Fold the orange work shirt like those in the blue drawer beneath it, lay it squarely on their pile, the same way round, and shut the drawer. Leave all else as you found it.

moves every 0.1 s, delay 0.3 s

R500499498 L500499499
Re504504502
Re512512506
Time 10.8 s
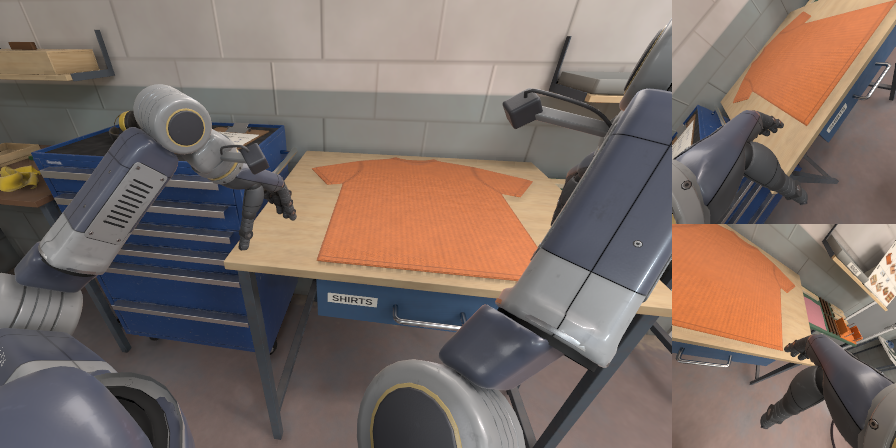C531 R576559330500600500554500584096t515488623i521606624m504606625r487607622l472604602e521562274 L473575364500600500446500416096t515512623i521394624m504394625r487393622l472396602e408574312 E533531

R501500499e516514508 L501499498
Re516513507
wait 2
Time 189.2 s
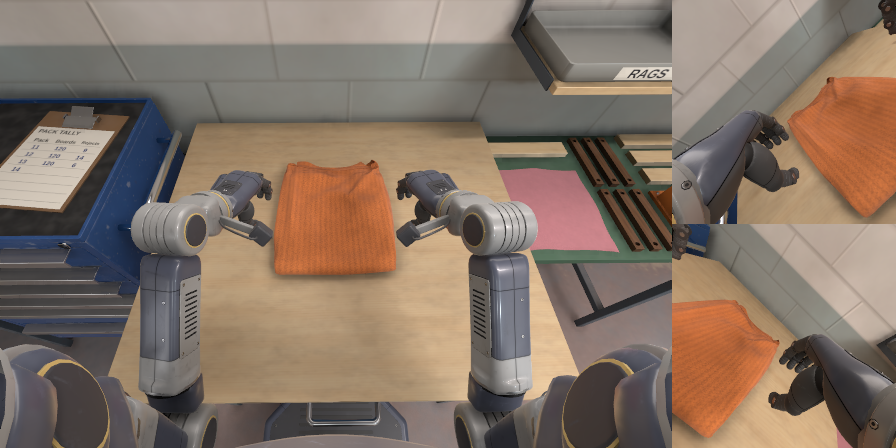C557 R540627338493597525474474593046t515516625i521577625m504577625r487578622l472580610e559633242 L465627338506597525475526407046t515483624i521423625m504422625r487422621l472420610e447633242 E500557

hold
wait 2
R500500500 L500499500 B499500500
R500500501 L500499501 B498500500
R500499502 L500499502 B497500500
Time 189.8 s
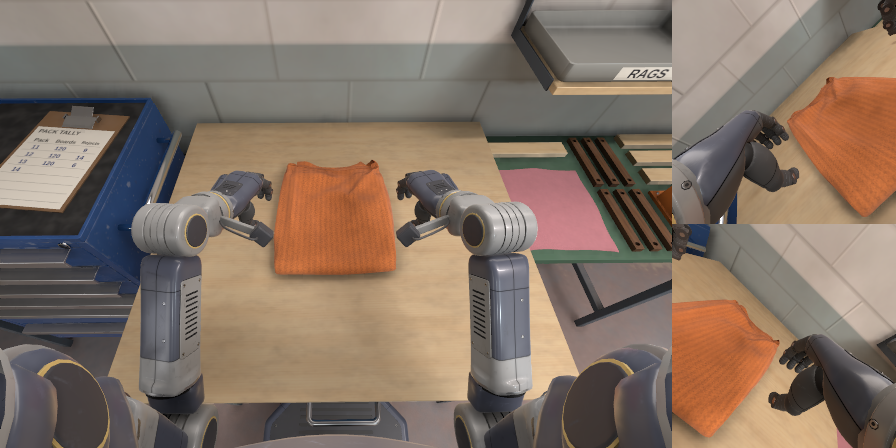C557 R540627338493597525474474593046t515516625i521577625m504577625r487578622l472580610e559633242 L465627337506597525475526407046t515483624i521423625m504422625r487422621l472420610e447633242 E500557

R500499503 L500499503 B496500500
R499500504 L500500504 B495500500
R499500505 L500500504 B494500500
R500499506 L500499505 B493499500
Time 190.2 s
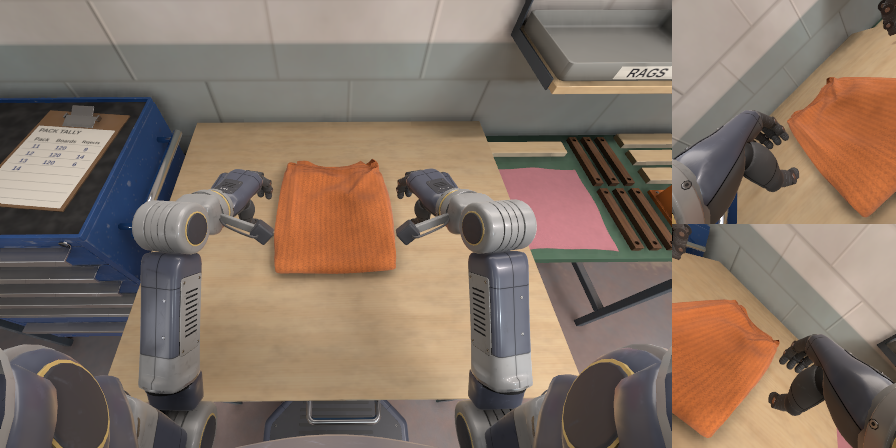C557 R540627339493597525474474593046t515516625i521577625m504577625r487578622l472580610e559633243 L465627338506597525475526406046t515483624i521423625m504422625r487422621l472420610e447633243 E500557

R500499507 L499499507 B492499500
R500499507 L500499508 B491500500
R500499508 L500500509 B490500500
R499499509 L499500509 B489500501
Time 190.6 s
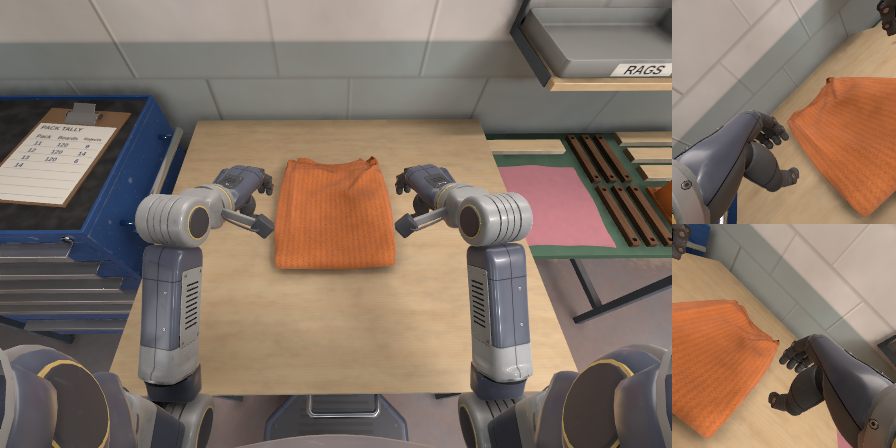C557 R540627342493597525474474593046t515516625i521577625m504577625r487578622l472580610e561633246 L465627341506597525475526407046t515483624i521423625m504422625r487422621l472420610e445633245 E500557

R500500510 L499499510 B489500501
R500500511e510497511 L500499511e490497511 B488500500
R500499512 L500500512e490497511 B487499500
R500499512 L500499512e492497512 B487499500
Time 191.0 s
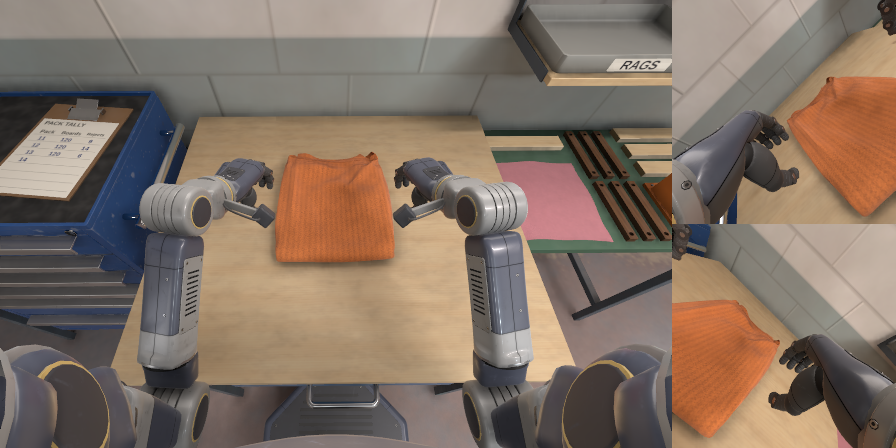C557 R539627346493597525474474593046t515516625i521577625m504577625r487578622l472580610e563632250 L465627346506597525475526406046t515483624i521423625m504422625r487422621l472420610e443632250 E500557

R499499512 L501499512e493497513 B487499500
R500500513 L500499513 B486500500
R500499514 L499499514 B485500500
R499499514 L498499514 B484499500
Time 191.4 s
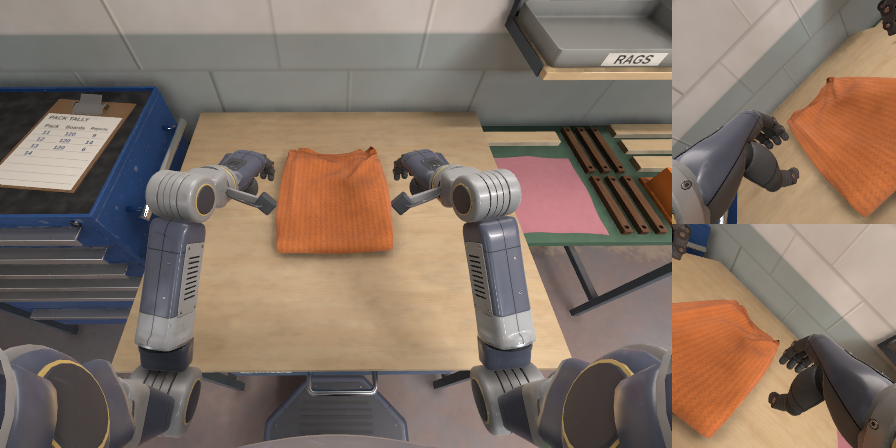C557 R539627352493597525474474593046t515516625i521577625m504577625r487578622l472580610e567631256 L465627352506597525475526407046t515483624i521423625m504422625r487422621l472420610e439631255 E500557

R499499514 L499499514 B484499501
R500499514 L500499515 B484500501
R500499515 L500500515 B484500500
R499500516 L499500516 B483499500
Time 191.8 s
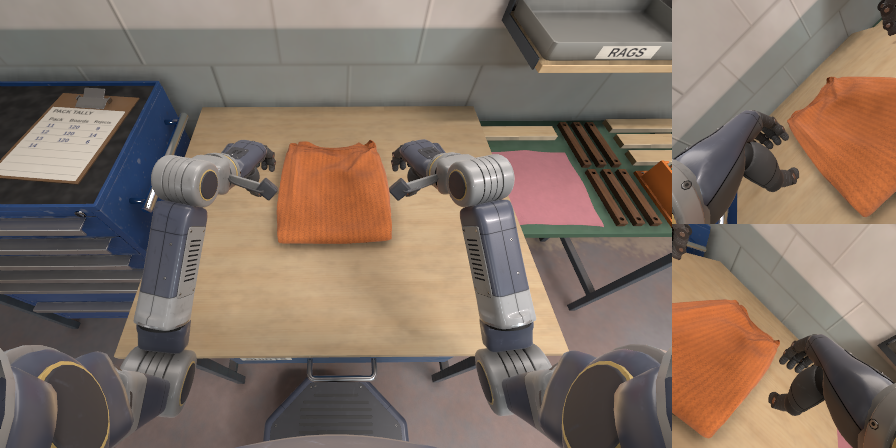C557 R539627358494597525474474593047t515516625i521577625m504577625r487578622l472580610e570629261 L464627358506597525475525406046t515483624i521423625m504422625r487422621l472420610e436629261 E500557

R500499516 L500499516 B483499500
R501499515501501500500 L500499515 B483499500
R500499515 L500499515 B483500500
R499499515 L500499515 B483500501
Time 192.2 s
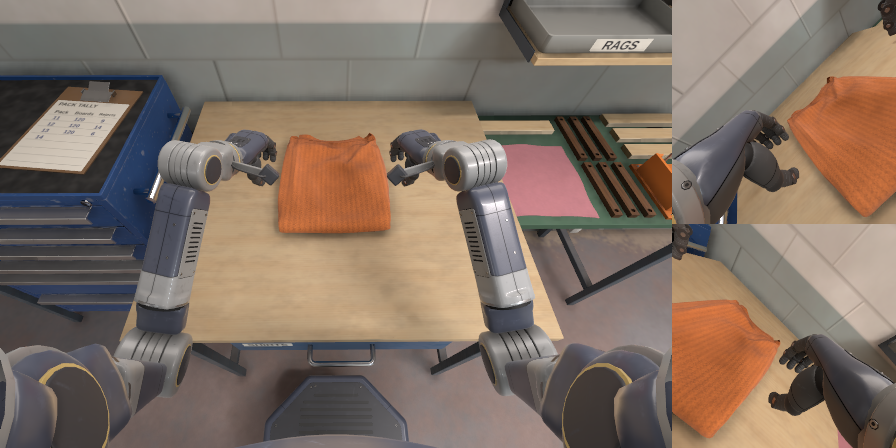C557 R539627366493597525474475593047t515516625i521577625m504577625r487578622l472580610e572627267 L464627365506597525475525406046t515483624i521423625m504422625r487422621l472420610e434627267 E500557

R499499515 L499499515 B483499501
R499500515 L499499516 B484499500
R501499515 L500499515 B484500500
R500499515 L500499514 B484500500
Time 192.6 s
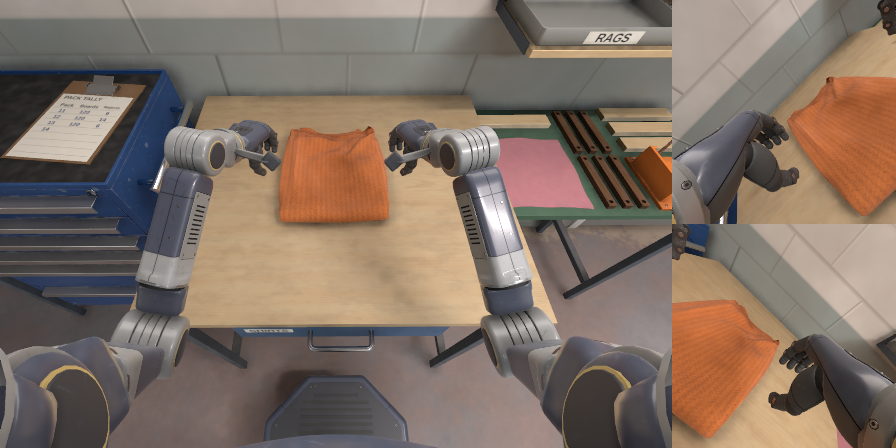C557 R539627373494597525475474593047t515516625i521577625m504577625r487578622l472580610e573624273 L464627373506597525475525406046t515483624i521423625m504422625r487422621l472420610e432624273 E500557

R499499514 L499499514 B484499500
R500499513 L499499514 B485499500
R500499513 L500500513 B485499501
R500500513 L500499513 B486500501
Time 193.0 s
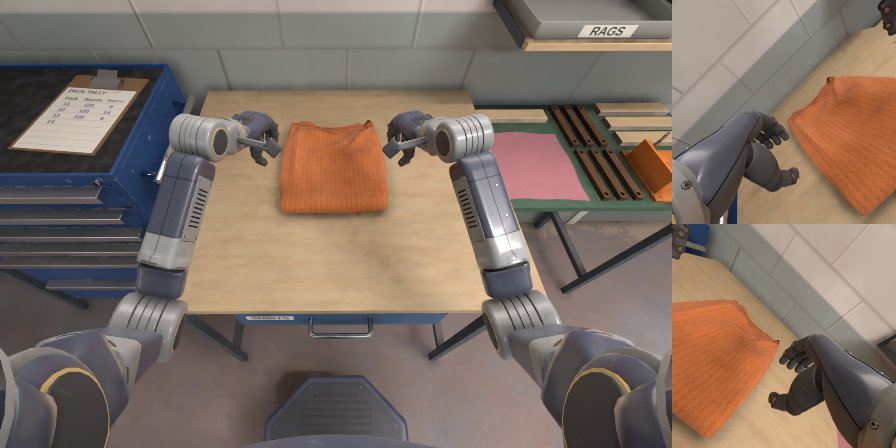C557 R539627380494597525475474593047t515516625i521577625m504577625r487578622l472580610e574621279 L464627380506597525475525406046t515483624i521423625m504422625r487422621l472420610e431621278 E500557

R500499513 L500499513 B486500500
R499499512 L499499512 B487500500
R499499511 L499499511 B488499500
R500499510 L500499510 B489499500
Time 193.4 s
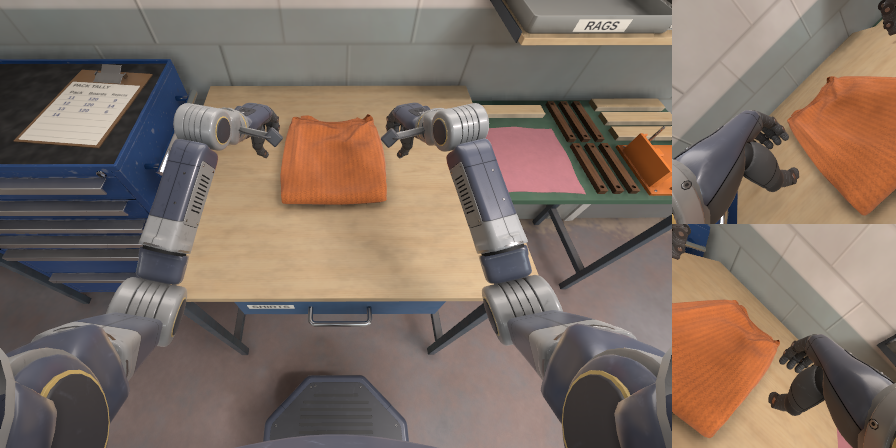C557 R539627387494597525475474593047t515516625i521577625m504577625r487578622l472580610e574618283 L464627386506597525475525406046t515483624i521423625m504422625r487422621l472420610e431618283 E500557

R501499510 L501499510501501500500 B489500500
R500500508 L501499508 B490500500
R499499507 L499499507500500500500 B491500500
R499498507 L499499507 B491499500
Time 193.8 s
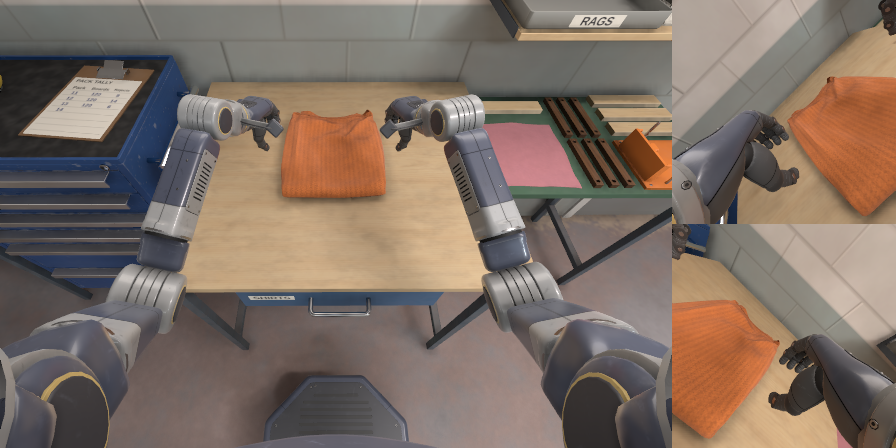C557 R539627392494597525475474593047t515516625i521577625m504577625r487578622l472580610e573615287 L464627392506597525475526407046t515483624i521423625m504422625r487422621l472420610e431615287 E500557

R500499506 L500500506 B492500500
R501499505 L500499505 B494500500
R500500504 L500499504 B495500500
R499500504 L500500504e497495505 B495499501
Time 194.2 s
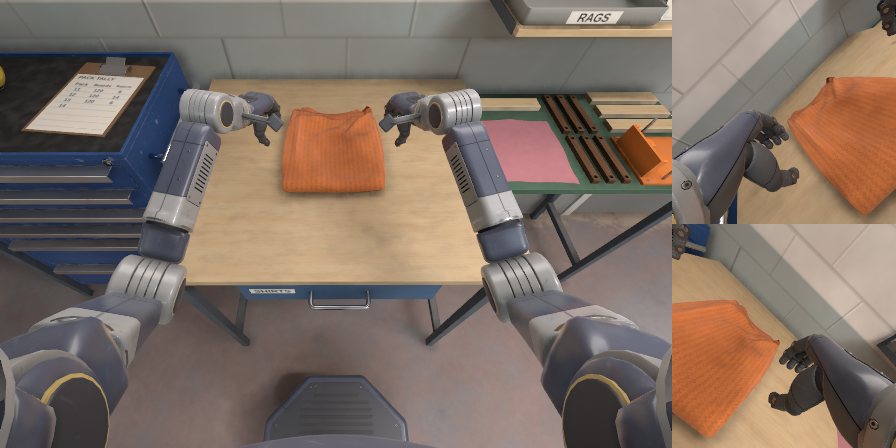C557 R538627396494597525475474593047t515516625i521577625m504577625r487578622l472580610e573613290 L464627396507597525475526407046t515483624i521423625m504422625r487422621l472420610e432613289 E500557

R500499502 L500499503 B496500501
R500498501
R500499500 L500499500 B499500499
hold
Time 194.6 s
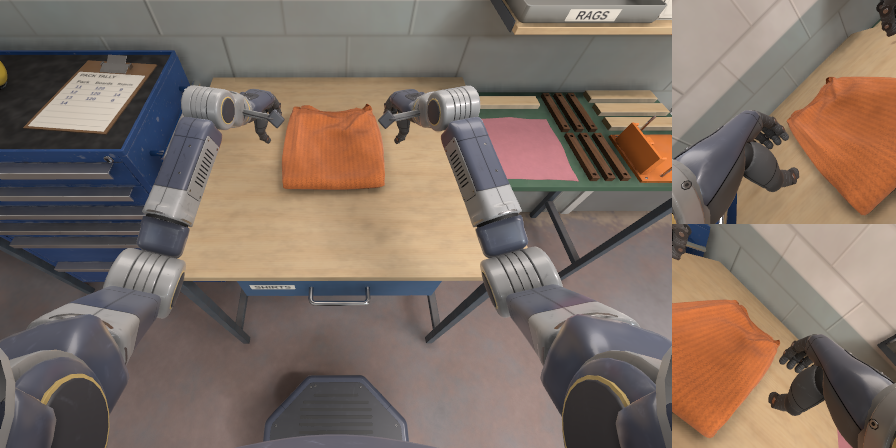C557 R538627398494597525475474593047t515516625i521577625m504577625r487578622l472580610e573611291 L464627398506597525475526407046t515483624i521423625m504422625r487422621l472420610e431611291 E500557

hold
hold
hold
R499500497 L501500497
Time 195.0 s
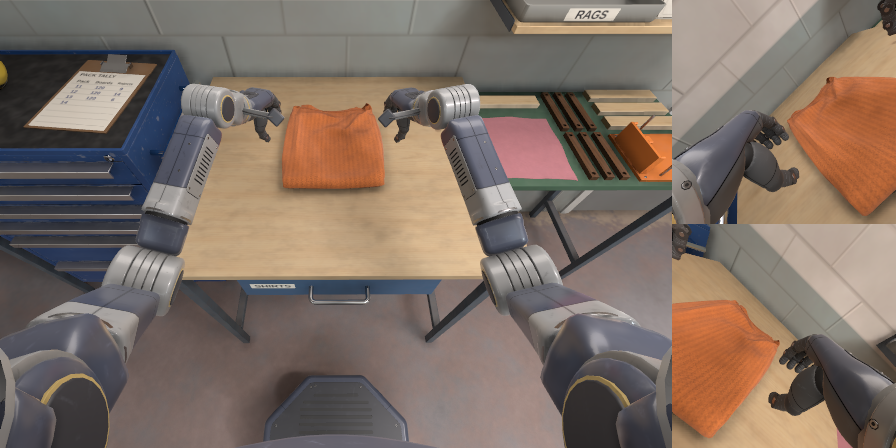C557 R538627398494597525475474593047t515516625i521577625m504577625r487578622l472580610e573611292 L463627399507597525475526407046t515483624i521423625m504422625r487422621l472420610e431611291 E500557

R494506488497500499500 L505506487497500501500
R489513477494500498500 L510513476494500502500
R487518472492500498500 L513518470493500502500
R487523472491500498500 L514523470491500502500
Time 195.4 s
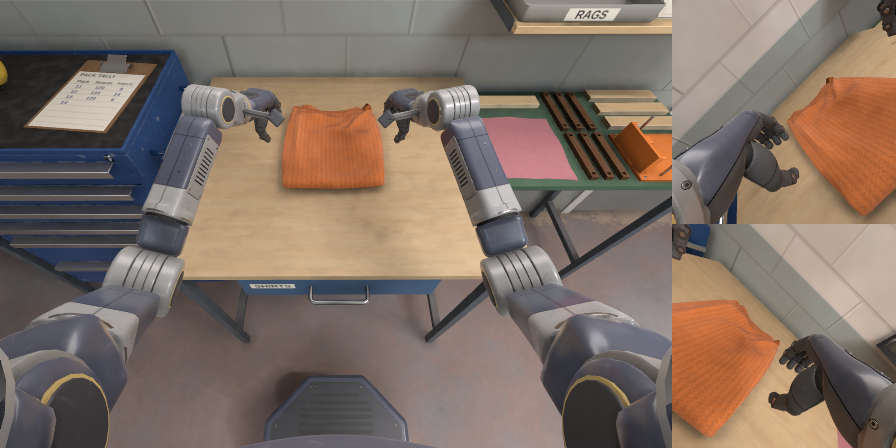C557 R538628397494597525475474593047t515516625i521577625m504577625r487578622l472580610e573611291 L464627397506597524475525407046t515483624i521423625m504422625r487422621l472420610e431611291 E500557

R488527475490500498500 L513527474490500502500
R490530481490500497500 L510530479490500503500
R493531488490500497500 L507532486490500503500
R496531493491500498500 L504531492491501502500
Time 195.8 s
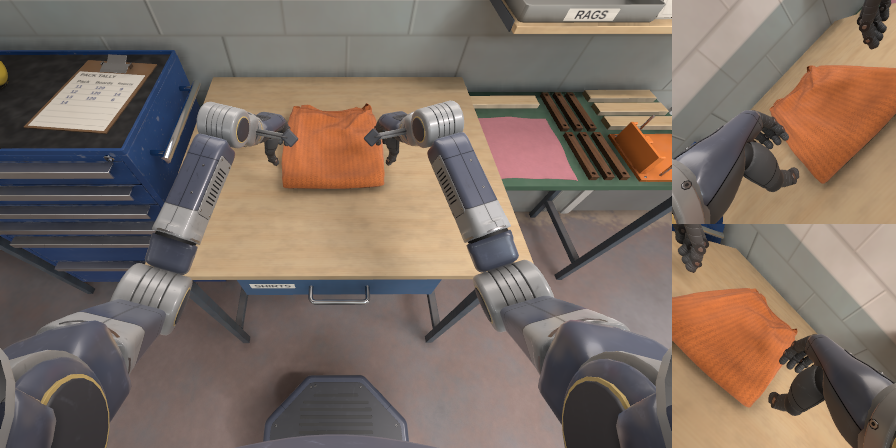C557 R532637386497599513474487596047t515516625i521577625m504577625r487578622l472580610e571615287 L469637385503599512474513404046t515483624i521423625m504422625r487422621l472420610e433616286 E500557

R498529497493500499500 L502529497493500502500
R499525499495500499500 L500525499495500502500
R500513499 L500514499
R500503499
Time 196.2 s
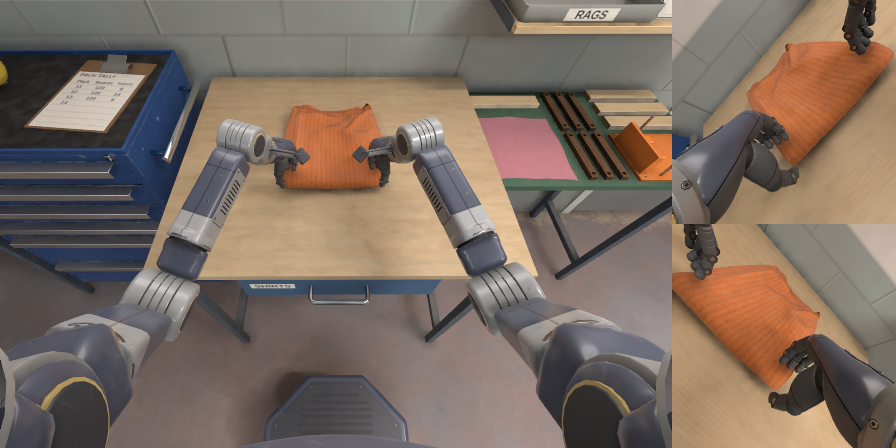C557 R530651381501600498474502597047t515516625i521577625m504577625r487578622l472580610e568617287 L472651379500600498474498404046t515483624i521423625m504422625r487422621l472420610e435617285 E500557

hold
Li499500500
Ri499500500m501500500
hold
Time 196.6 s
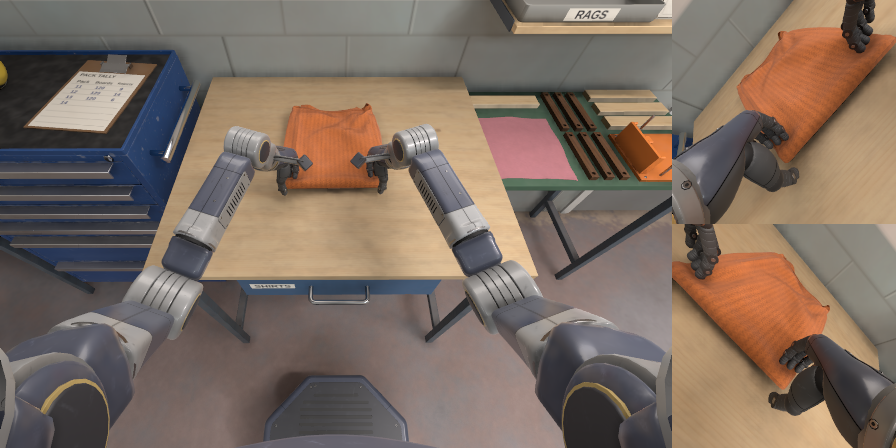C557 R530656381501600495474505597046t515516625i521577625m504577625r487578622l472580610e567616287 L472656379498600495474495404046t515483624i521423625m504422625r487422621l472420610e436617285 E500557

R500500499 L500500500m500501500
R500500500 L500500501
hold
Ri500500501
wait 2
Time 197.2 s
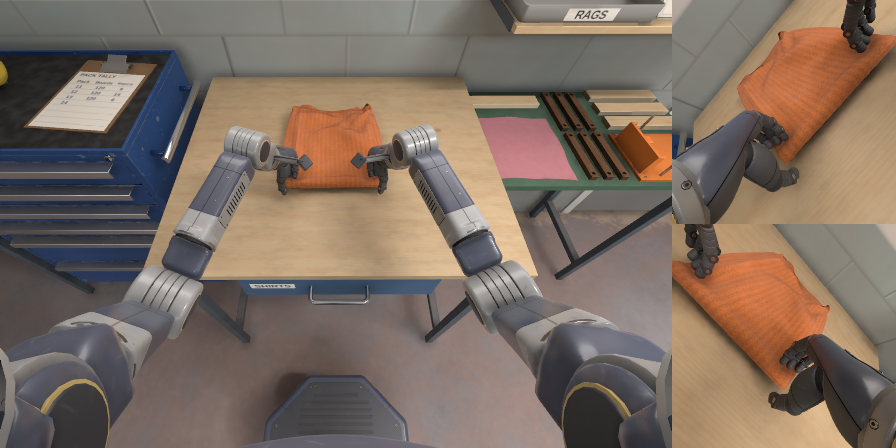C557 R530656381501600495474505597046t515516625i521577625m504577625r487578622l472580610e567616287 L472656380498600495474495404045t515483624i521423625m504423625r487422621l472420610e436617286 E500557

Ri501501500m499500500 Li501499500m500499500
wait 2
R500502499 L500502499
R500503498 L500504498
R500503492m500500501 L500503493
R501502486500500500500i500501499 L500502487500500500500i500499501
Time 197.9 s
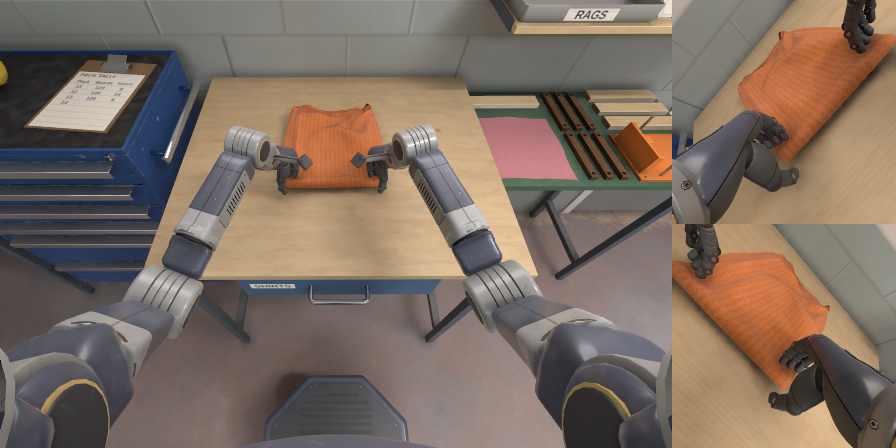C557 R530656381501600495474505597046t515516625i521577626m504577625r487578622l472580610e567616287 L472656380498600495474495404045t515483624i521423625m504423625r487422621l472420610e436617286 E500557

R501502481501500500500 L501502481500500500500m500500501
R502502478 L502502478500500499500
R502502475500500500500i500499500m501499500 L502502475500500500500i499502500
R502502475500500500500 L502502475500500500500m500502500e498510481
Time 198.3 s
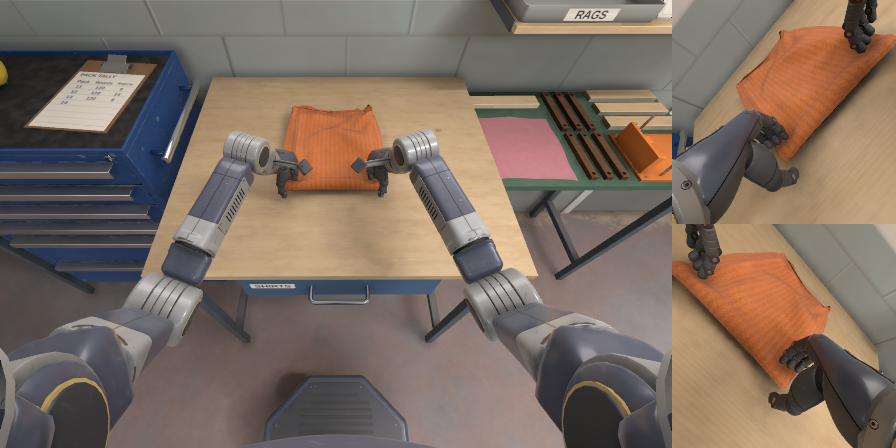C557 R530657378501600496474504597048t515516625i521578625m504578626r487578622l472580610e567618285 L472657377499600496474496404047t515483624i521421626m504422625r487422621l472420610e436619283 E500557

R502502484 L501502484500500500500i500503499
R501502493t500501500i500498500
Rm500498500 L500502498
hold
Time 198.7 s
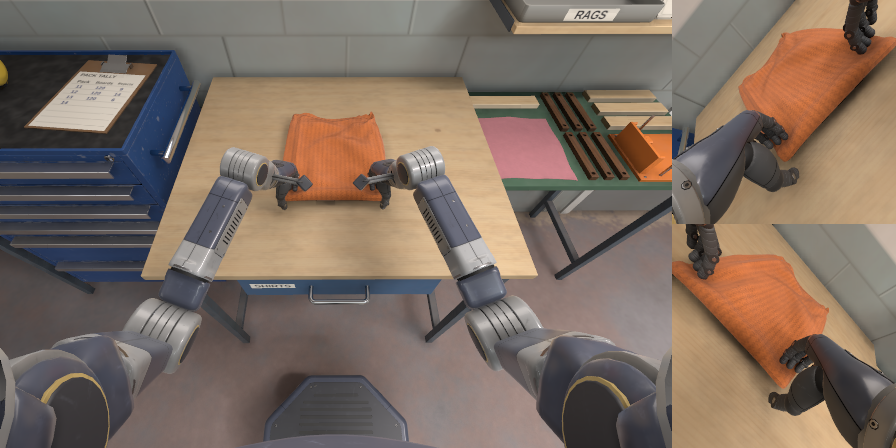C557 R531657369501600498474502597047t515516625i521578625m504578626r487578622l472580610e568624276 L473657368500600498474498403047t515484624i521421626m504422626r487422621l472420610e436624275 E500557

Lm501501500
hold
Ri499499501
hold
Rm499499499 Lm500500499
hold
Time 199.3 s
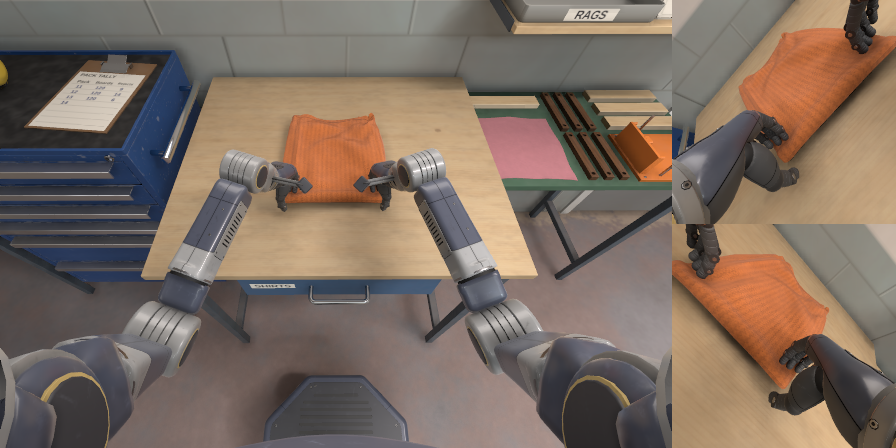C557 R531657368501600498474502597046t515516625i521577625m504577626r487578622l472580610e568624275 L473657368499600498474498403045t515484624i521423625m505423626r487422621l472420610e436624274 E500557

hold
Ri500500499m500499500 Lm499500500
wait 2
Lm500500501
Rm501499501
Li499502501
hold
Ri501499500
Li500502500
Rm500499500
L500502498
R500502494 L501502494i500501499
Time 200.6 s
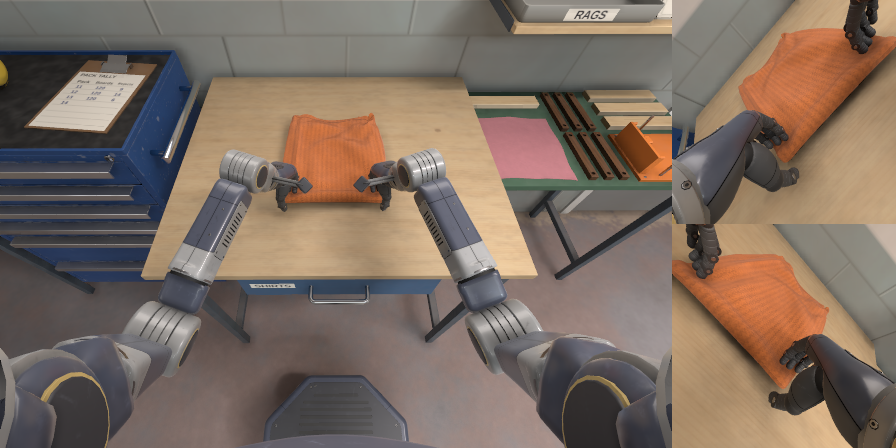C557 R531657368501600498474502597046t515517625i521577625m504577626r487578622l472580610e568624275 L473657368499600498474498403045t515484624i520423626m504423625r487422621l472420610e436624274 E500557

R501502483500500500500 L501502482500500500500
R502502472501500500500i499500500e501511475 L502502472
R503502467501500500500m499499500 L502502468501500500500
R503502466 L502502467i501502500
R503502467500500501500 L503502467500500500500
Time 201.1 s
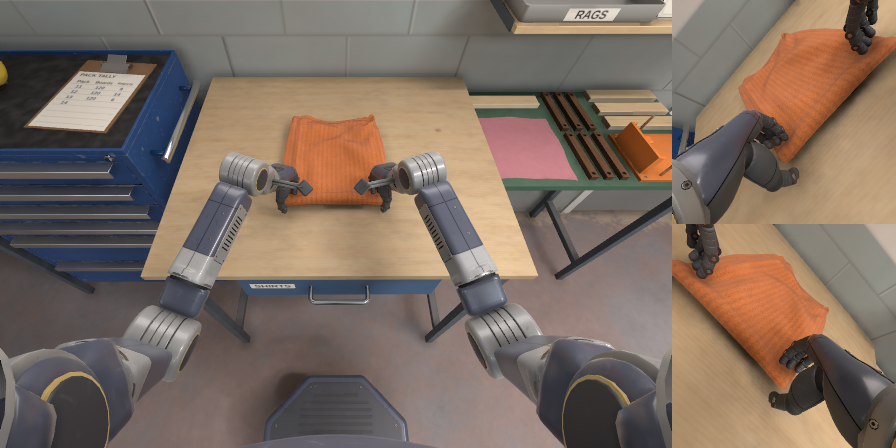C557 R531657365501600498474502597046t515517625i522577625m504577625r487578622l472580610e568626271 L473657364500600499474499403045t515484624i521423625m504423625r487422621l472420610e436626270 E500557

R502503467501500501500 L503502467501501500500
R502502467501500500500i500499501 L502502467
R503502466501500500500 L502502467500500499500
R503502466m501499500 L503502467501500499500
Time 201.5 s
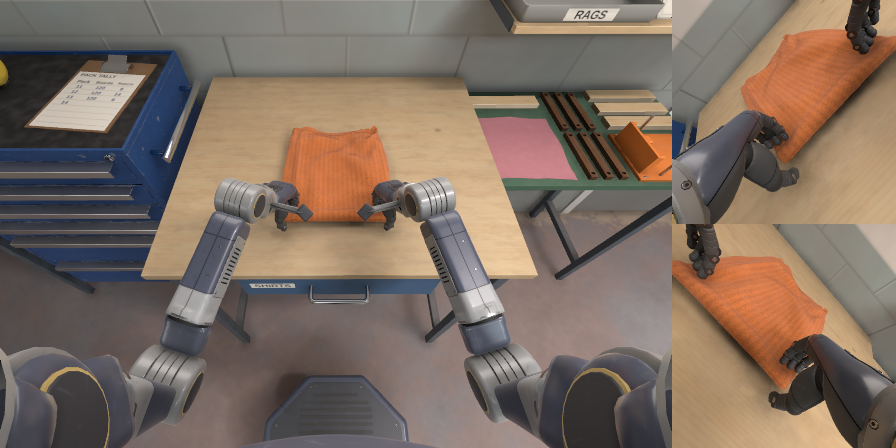C557 R532657352500600501474499597046t515517625i521577625m503577625r487578622l472580610e566631258 L474657352500600501474501403045t515484624i521423625m504423625r487422621l472420610e440631257 E500557

R503502467500500500500 L503502468
R503502469500500500500 L502502469500500500500
R502502470501500500500i501499499 L502502471500500500500i500501500m501500500
R502502472 L502502472501500500500
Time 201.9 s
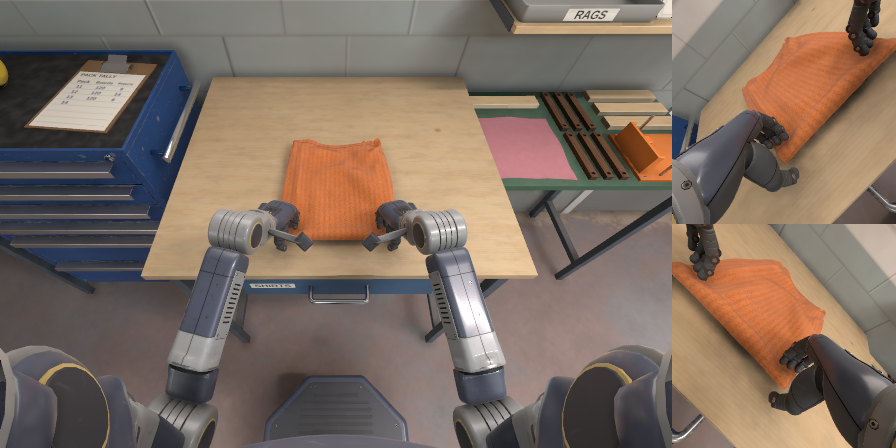C557 R533657338499600504474496597046t515517625i521577626m504578625r487578622l472580610e558633240 L475657338501600504474504404045t515484624i521423625m504423625r487422621l472420610e447633241 E500557

R503502474500500500500 L501502474i499502500
R503502476500500500500 L501502476e518490472
R502502478500500500500 L502502479500500500500
R501502481500500500500 L502502481m499500500
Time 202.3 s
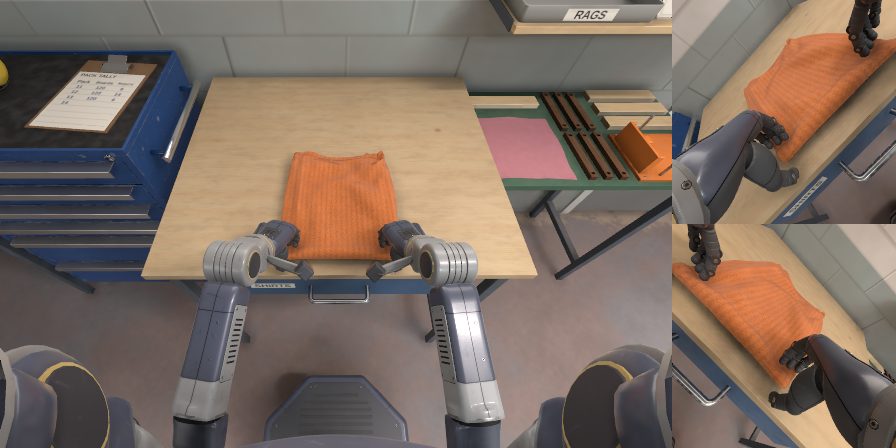C557 R534658326499600506474494596046t515517625i521577625m504578625r487578622l472580610e549631225 L476658326502600506474506404046t515484624i521423625m505423625r487422621l472420610e456631225 E500557

R501502485m500498500 L501502485
Ri499499500 L500502492
R500502497 Lm500501500
hold
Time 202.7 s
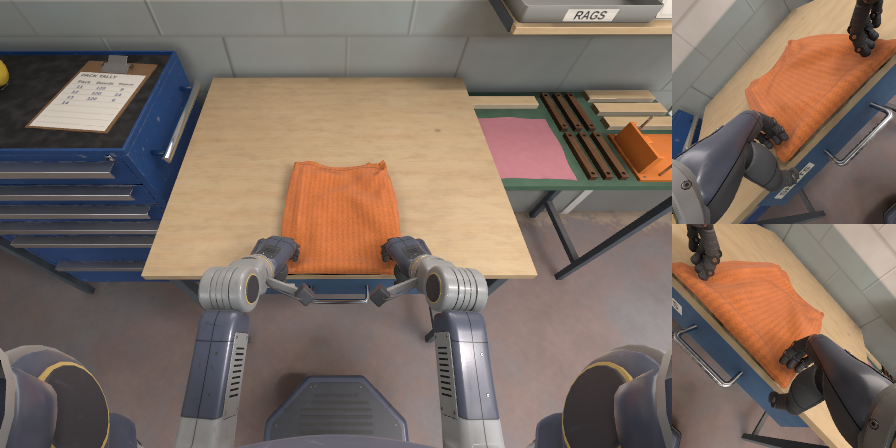C557 R535658317498600507474493596046t515517625i522577625m504578625r487578622l472580610e543626214 L476658318502600507474507404046t515484624i521423625m504422625r487422621l472420610e463627214 E500557

hold
Li501502500
hold
hold
